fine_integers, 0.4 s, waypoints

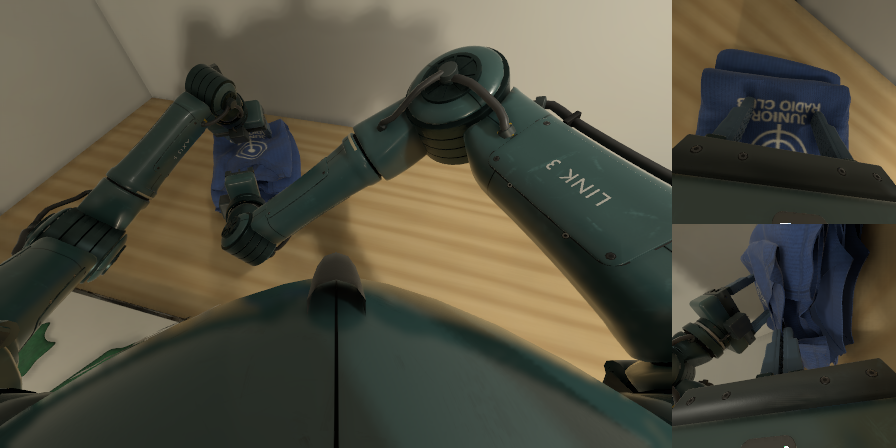R 483 186 97, 89 30 -33, -32 -7 -94, 2. L 649 211 89, 57 2 -82, 14 -99 8, 75. Base. Head 0 54. Camera 102 0 477, 58 0 -81, 0 -100 0
48329,18610,9698,-15959,11939,-8035,205,64880,21117,8947,29574,2466,9321,7470,0,0,0,9,9498

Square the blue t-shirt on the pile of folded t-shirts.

47624,18493,9696,-15952,11960,-8021,4,64189,20958,8542,29577,2475,9268,7487,22,8,5,8,9496
